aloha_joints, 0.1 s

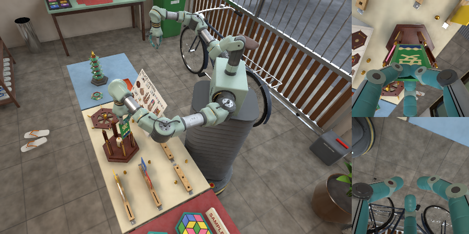R joints 119 53 -110 74 -117 122 -139, 531 -431 376, 0 0 -100, 44 -90 0, 24, tips 0 -20 147, 17 10 147, -17 10 147. L joints 99 43 -81 79 -137 135 84, 559 308 345, 0 0 -100, -12 99 0, 0, tips 0 6 145, 5 -2 145, -9 -6 146. Torso joints 391. Base. Camera 241 993 1241, 4 -65 -76, -99 -14 7
[1.727, 0.754, -1.411, 1.381, -2.386, 2.350, 1.462, 0.00, 0.000, 0.006, 0.145, 0.005, -0.002, 0.145, -0.009, -0.006, 0.146, 2.082, 0.921, -1.920, 1.283, -2.040, 2.133, -2.430, 0.17, 0.000, -0.020, 0.147, 0.017, 0.010, 0.147, -0.017, 0.010, 0.147, 0.391, 0.000, 0.000, 0.000]

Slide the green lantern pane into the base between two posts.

[1.681, 0.760, -1.392, 1.396, -2.392, 2.317, 1.500, 0.20, 0.000, -0.017, 0.129, -0.023, 0.014, 0.119, 0.021, 0.012, 0.121, 2.082, 0.921, -1.920, 1.283, -2.040, 2.133, -2.430, 0.17, 0.000, -0.020, 0.147, 0.017, 0.010, 0.147, -0.017, 0.010, 0.147, 0.391, 0.000, 0.000, 0.000]
